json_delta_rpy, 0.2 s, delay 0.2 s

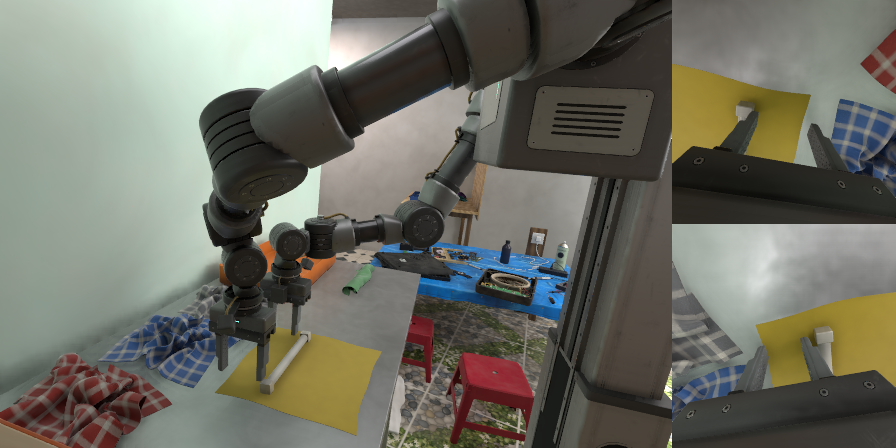R 499 -49 27, 0 0 -100, -100 1 0, 46. L 502 132 33, -1 0 -100, 100 -1 -1, 69. Base. Camera 201 670 452, 25 -94 -21, -96 -27 8

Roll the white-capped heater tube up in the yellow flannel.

{"left": {"position": {"x": 0.5, "y": 0.0, "z": 0.7}, "rotation": {"roll": 0.0, "pitch": -0.2, "yaw": 0.0}, "grip": 0.57}}
